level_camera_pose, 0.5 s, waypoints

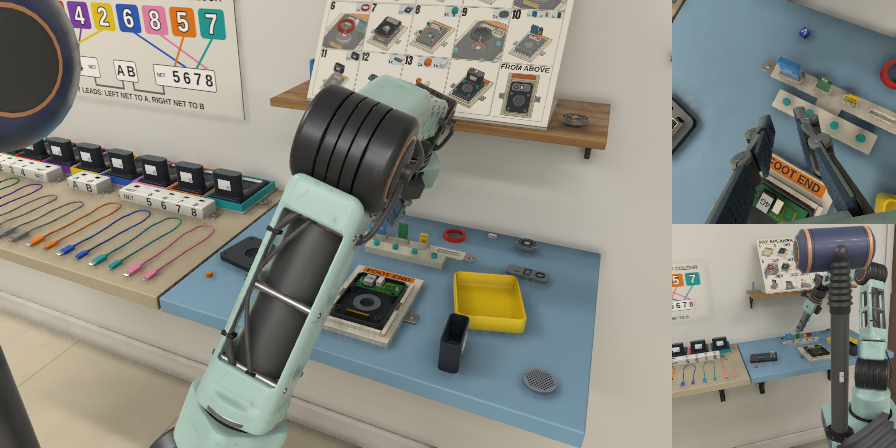R 88 478 907, -15 87 48, 96 2 28, 26. Base. Camera 578, 0 48 88, 100 1 0
R522620477485587548596502528026 B500500500

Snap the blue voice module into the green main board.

R522625507523578558592501462026
